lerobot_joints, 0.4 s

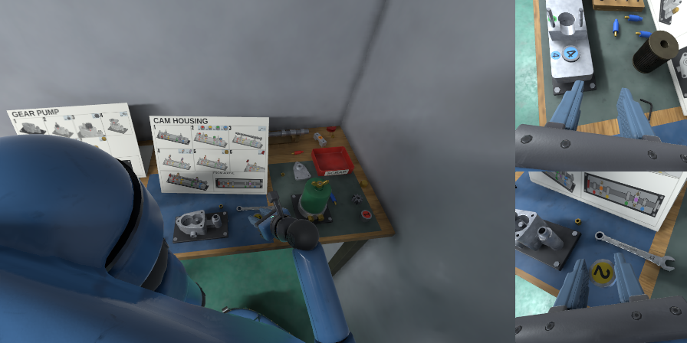R joints -47 6 108 19 -69 158, 396 217 100, 25 70 -67, 94 -34 -2, 36. L joints 73 -2 130 -22 -90 -150, 127 642 146, -19 64 -74, 94 33 5, 46. Torso joints 699. Base. Camera 96 39 768, 54 32 -78, 51 -86 0
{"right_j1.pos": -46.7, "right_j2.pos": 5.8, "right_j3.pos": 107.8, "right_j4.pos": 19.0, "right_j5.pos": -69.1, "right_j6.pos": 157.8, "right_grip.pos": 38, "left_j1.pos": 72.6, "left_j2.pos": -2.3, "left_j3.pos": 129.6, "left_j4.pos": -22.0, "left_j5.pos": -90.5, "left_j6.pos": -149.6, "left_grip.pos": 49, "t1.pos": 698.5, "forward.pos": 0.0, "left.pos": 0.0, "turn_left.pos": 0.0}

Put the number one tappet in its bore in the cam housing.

{"right_j1.pos": -43.1, "right_j2.pos": 3.6, "right_j3.pos": 113.2, "right_j4.pos": 23.1, "right_j5.pos": -72.8, "right_j6.pos": 153.9, "right_grip.pos": 0, "left_j1.pos": 57.6, "left_j2.pos": -6.2, "left_j3.pos": 138.0, "left_j4.pos": -17.1, "left_j5.pos": -101.8, "left_j6.pos": -145.9, "left_grip.pos": 50, "t1.pos": 698.5, "forward.pos": 0.1, "left.pos": 0.1, "turn_left.pos": 0.0}
